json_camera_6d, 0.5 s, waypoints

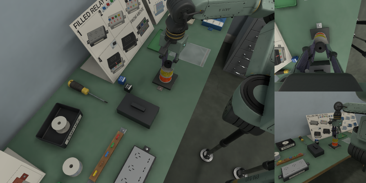R 127 -117 748, 0 52 85, 82 48 -30, 32. Base. Camera 694, -1 -53 -85
{"arm": {"position": [0.127, -0.117, 0.748], "rotation": [0.571, -0.700, 0.429, 0.821, 0.484, -0.302], "gripper": 0.032}, "base": [0.000, 0.000, 0.000]}

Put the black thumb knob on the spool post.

{"arm": {"position": [0.127, -0.118, 0.749], "rotation": [0.997, 0.056, -0.045, -0.072, 0.851, -0.521], "gripper": 0.022}, "base": [0.000, 0.000, 0.000]}
